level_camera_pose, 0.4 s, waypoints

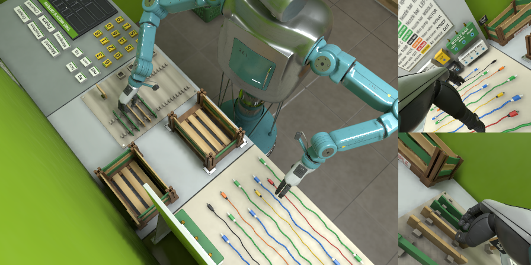R -310 1421 710, -6 100 -6, -75 -8 -66, 15, tips 15 31 124, 24 62 125, 7 62 125. L 334 1257 321, 0 100 0, 63 0 77, 96, tips 15 12 123, 21 -106 124, 4 -106 125. Base. Camera 1476, 0 92 38, 100 0 0
R422855427494600494425492434015t500500500i500500500m500500500 L584814330500600500563500577096t500500500i500500500m500500500 B500500500

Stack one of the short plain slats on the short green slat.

R423862428493600495425491435015i500499500
